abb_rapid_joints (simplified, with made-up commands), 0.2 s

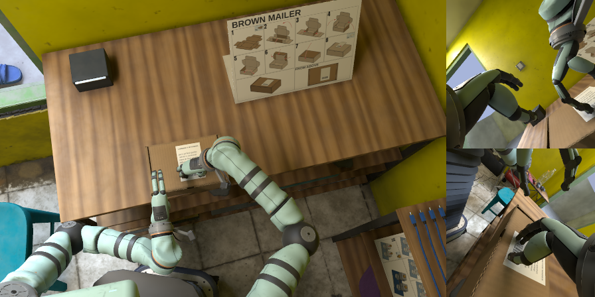R joints 64 42 -56 88 120 -79 -28, 480 -63 87, 0 0 -100, -15 99 0, 29, tips 12 18 105, 18 60 105, 3 60 106. L joints 42 10 -72 114 -5 -147 128, 422 13 171, 80 26 -55, -51 -19 -84, 61, tips 12 -3 104, 18 -76 106, 4 -76 106. Torso joints 261. Base. Camera 180 -183 1296, 31 3 -95, 15 -99 2
T_ROB_R: MoveAbsJ [64.0,42.1,-56.2,87.9,119.8,-78.9,-28.3], v10, fine, tool0;
T_ROB_R: g_MoveTo 29.2;
T_ROB_R: Set_thumb [12.4,18.3,104.6];
T_ROB_R: Set_index [17.6,60.0,104.9];
T_ROB_R: Set_middle [3.0,60.2,105.6];
T_ROB_L: MoveAbsJ [42.3,10.1,-71.7,113.9,-4.7,-146.5,128.4], v10, fine, tool0;
T_ROB_L: g_MoveTo 60.8;
T_ROB_L: Set_thumb [12.2,-2.9,104.3];
T_ROB_L: Set_index [17.7,-76.1,105.6];
T_ROB_L: Set_middle [3.5,-76.3,105.6];
Set_torso [261.2];
Set_base [0.0,0.0,0.0];

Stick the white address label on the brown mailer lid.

T_ROB_R: MoveAbsJ [63.5,41.5,-56.3,87.0,119.5,-78.7,-29.2], v20, fine, tool0;
T_ROB_R: Set_thumb [12.3,17.9,104.6];
T_ROB_R: Set_index [17.6,60.2,105.0];
T_ROB_R: Set_middle [3.0,60.3,105.7];
T_ROB_L: MoveAbsJ [42.3,10.1,-71.7,113.8,-4.6,-146.5,128.5], v10, fine, tool0;
T_ROB_L: g_MoveTo 61.1;
T_ROB_L: Set_thumb [12.3,-2.7,104.2];
T_ROB_L: Set_index [17.7,-75.9,105.5];
T_ROB_L: Set_middle [3.6,-76.5,105.6];
